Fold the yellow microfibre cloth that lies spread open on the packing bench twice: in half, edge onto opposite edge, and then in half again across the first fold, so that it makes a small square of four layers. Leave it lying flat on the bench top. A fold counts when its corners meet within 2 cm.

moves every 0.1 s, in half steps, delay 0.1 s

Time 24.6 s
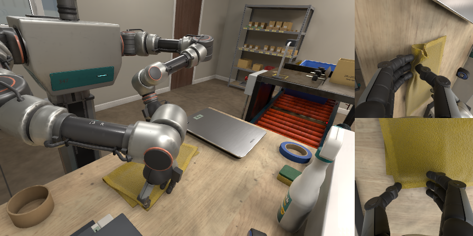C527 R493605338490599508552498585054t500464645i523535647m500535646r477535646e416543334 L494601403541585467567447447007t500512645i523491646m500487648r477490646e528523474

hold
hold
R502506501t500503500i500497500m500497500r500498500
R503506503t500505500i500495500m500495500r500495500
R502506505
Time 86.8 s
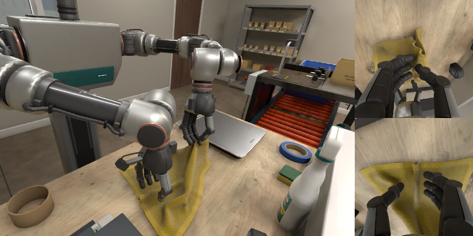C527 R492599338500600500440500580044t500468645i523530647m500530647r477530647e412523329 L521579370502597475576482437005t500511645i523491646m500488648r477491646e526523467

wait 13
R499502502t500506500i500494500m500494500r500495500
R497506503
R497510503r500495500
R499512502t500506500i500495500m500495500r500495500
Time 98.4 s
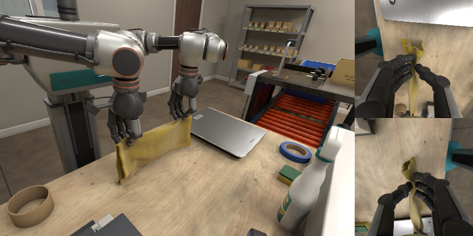C527 R472574354496600504425495566004t500489645i523508647m500511647r477507646e397506323 L511574397496600504575505434004t500511645i523491646m500489647r477491646e529518476

R554548453504500506500 L554546453504500506500
R551552456505500504500 L551552456505500504500
R549556458505500504500 L549556458505500504500
R549556458504500506500 L547558457504500506500
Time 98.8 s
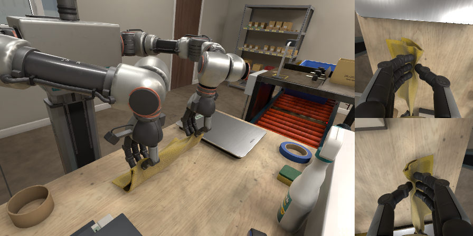C527 R484584343491599508426488566004t500490645i523508647m500511647r477507646e408516327 L522584387491599508574513434004t500511645i523491646m500489647r477491646e525524465

R549554458504500506500 L549556458504500506500
R547546461503500503500 L545546461503500503500
R541538466501500503500 L538536464504500501500
R531528473501500503500 L531528473502500501500
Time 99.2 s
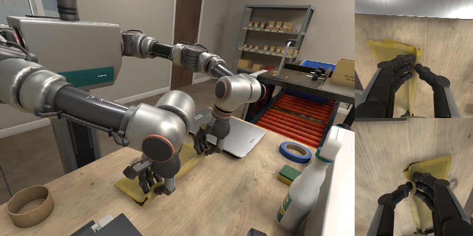C527 R494596334486598513426481565004t500490645i523508647m500511647r477507647e420528337 L533596378485598512573519435004t500510645i523491646m500489647r477491646e518532450

R524518481 L522518478502500501500
R514508490 L512510489
R505502498
L501500498499500497500
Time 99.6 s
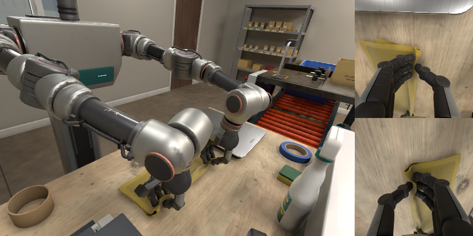C527 R499600330485598514427479565004t500490645i523508647m500511647r477507647e430536351 L537601373484598514573522435004t500510645i523491646m500489647r477491646e509536438

hold
hold
L500496500i500499500r500499500
Lt500506500i500493501m500495500r500493501
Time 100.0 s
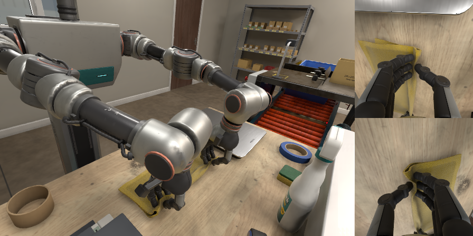C527 R499600330485598513427480565004t500490645i523508647m500511647r477507647e430536351 L538601373485598514573521435004t500510645i523491646m500489647r477491646e510536439

Lt500517501i500482501m500484500r500482501
Lt500525500i500476500m500478499r500480500
Lt500522500i500480500m500480500r500480500
L500496500m500488499
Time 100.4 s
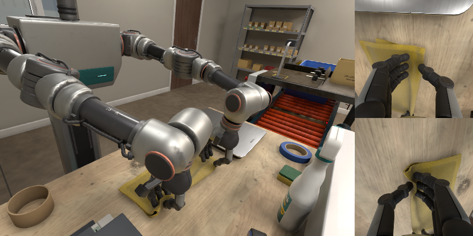C527 R499600330485598513427480565004t500490645i523508647m500511647r477507647e430536351 L537600373485598514573521435027t500522646i523478647m500477647r477478647e510535439

L500476500500498500500
L499456502500494500500
L496458505498484499500m500499500
L494468506499472497500
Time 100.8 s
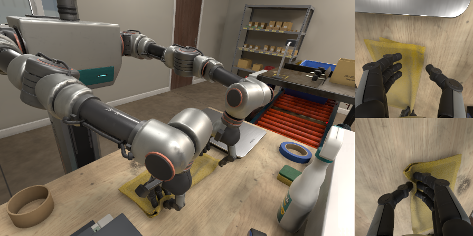C527 R499600330485598513427480565004t500490645i523508647m500511647r477507647e430536351 L537595373485598514575520437053t500536645i523466647m500466646r477466647e511533440

L491476507499466496500
L489480509499464496500
L485480512498464495500
L485482514497464497500
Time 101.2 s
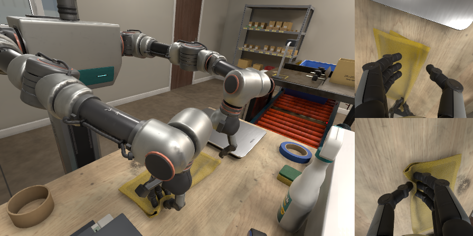C527 R499600330485598513427480565004t500490645i523508647m500511647r477507647e430536351 L536589375485599509588517456054t500537645i523466647m500465646r477465647e517529448

L483486518499464497500
L481490517499466497500
L480492516499466497500
L479494518499464496500
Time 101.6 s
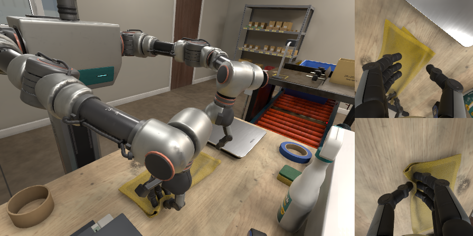C527 R499600330485598513427480565004t500490645i523508647m500511647r477507647e430536351 L532586378487599503597513481054t500537645i523466647m500465646r477465647e522527457

L479496518499464496500e514486532
L479498518499466497500
L479500518499466497500
L479502518497464497500
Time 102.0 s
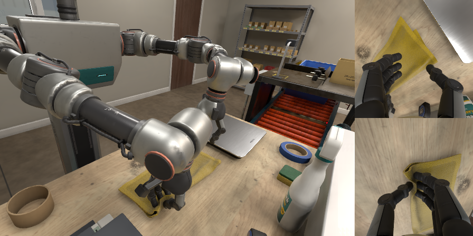C527 R499600330485598513427480565004t500490645i523508647m500511647r477507647e430536351 L527585382490600499599510508054t500537645i523466647m500465646r477465647e525524465

L480502516498464495500
L480504516499466496500
L479504518499466497500
L479506518499464497500
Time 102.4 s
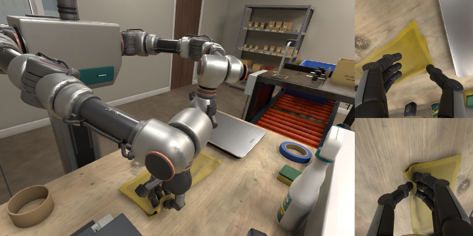C527 R499600330485598513427480565004t500490645i523508647m500511647r477507647e430536351 L523586386495600496594506534054t500537645i523466647m500465646r477465647e528523471

L480508516499464496500
L480510516499466496500
L480510516499466497500
L480512514499464497500
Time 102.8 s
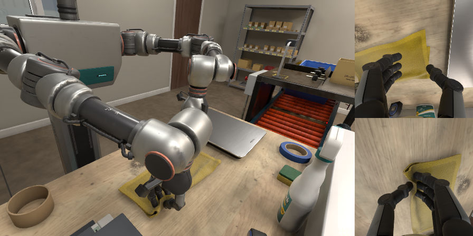C527 R499600330485598513427480565004t500490645i523508647m500511647r477507647e430536351 L518587389499600493581504558054t500537645i523466647m500465646r477465647e529523475

L480512514499464496500
L482514515499466496500
L483514513499468496500
L483514513499470497500
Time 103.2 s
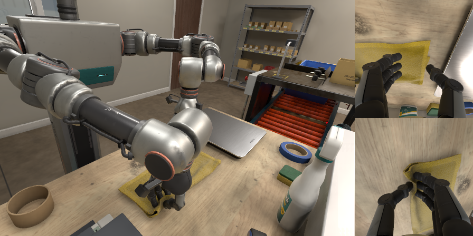C527 R499600330485598513427480565004t500490645i523508647m500511647r477507647e430536351 L514590393504600493563503578054t500537645i523466647m500465646r477465647e529522477

L483514511499474497500
L485514512499482497500e501496504
L491510507498490499500
L497502503500496500500
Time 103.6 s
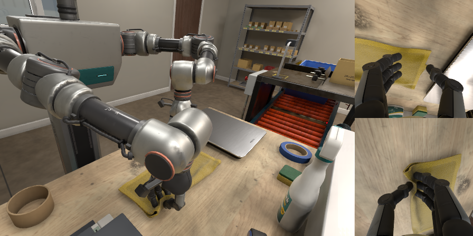C527 R499600330485598513427480565004t500490645i523508647m500511647r477507647e430536351 L510593395508599493547502588054t500537645i523466647m500465646r477465647e529522478

L500500500
hold
hold
hold
